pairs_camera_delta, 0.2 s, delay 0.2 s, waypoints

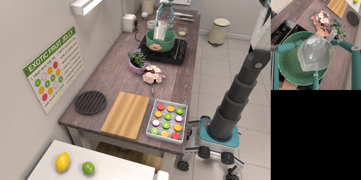R 176 -431 1309, -19 97 12, -97 -20 12, 81, tips 0 -46 199, 41 24 200, -40 23 199. Base. Camera 808, 0 -72 -69

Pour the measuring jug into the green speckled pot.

position x=+0 y=-1 z=-1 rotation rx=-1.6 ry=-0.3 rz=+0.3 grip=-15 thumb thumb_x=+0 thumb_y=+14 thumb_z=-2 index index_x=-17 index_y=-11 index_z=-3 middle middle_x=+18 middle_y=-12 middle_z=-3 | base forward=+0 left=+0 turn_left=+0.0
